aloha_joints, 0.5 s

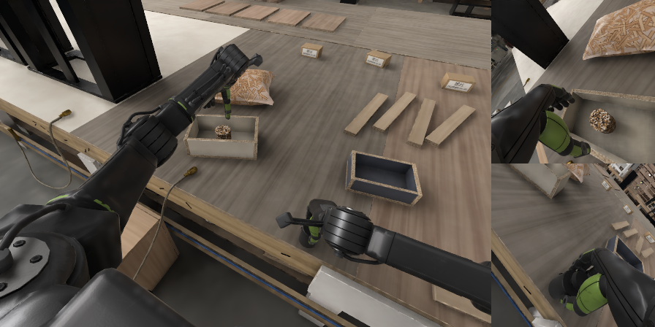R joints 68 19 -93 109 -149 76 -104, 433 37 64, 0 0 -100, 94 35 0, 42, tips 16 19 124, 22 76 126, 4 75 125, -12 69 122, -28 71 109. L joints 68 33 -43 53 16 -94 71, 639 452 178, 0 1 -100, -34 -94 -1, 78, tips 15 0 125, 21 -94 126, 4 -94 125, -12 -94 122, -27 -92 108. Torso joints 263. Camera 94 41 613, 61 34 -72, 49 -87 0
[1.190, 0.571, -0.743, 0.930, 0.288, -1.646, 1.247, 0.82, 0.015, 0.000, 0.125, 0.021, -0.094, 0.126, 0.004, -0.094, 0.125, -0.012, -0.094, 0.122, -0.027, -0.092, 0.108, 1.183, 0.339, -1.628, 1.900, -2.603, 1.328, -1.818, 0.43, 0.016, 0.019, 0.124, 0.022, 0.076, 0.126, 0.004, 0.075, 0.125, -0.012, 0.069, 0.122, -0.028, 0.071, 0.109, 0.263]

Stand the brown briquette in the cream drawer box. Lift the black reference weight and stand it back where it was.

[1.183, 0.611, -0.732, 1.049, 0.312, -1.739, 1.254, 0.89, 0.015, 0.003, 0.125, 0.021, -0.097, 0.126, 0.004, -0.097, 0.125, -0.012, -0.098, 0.122, -0.028, -0.098, 0.106, 1.170, 0.338, -1.637, 1.884, -2.621, 1.309, -1.816, 0.30, 0.016, 0.018, 0.124, 0.022, 0.077, 0.126, 0.004, 0.076, 0.125, -0.012, 0.070, 0.122, -0.028, 0.071, 0.109, 0.263]
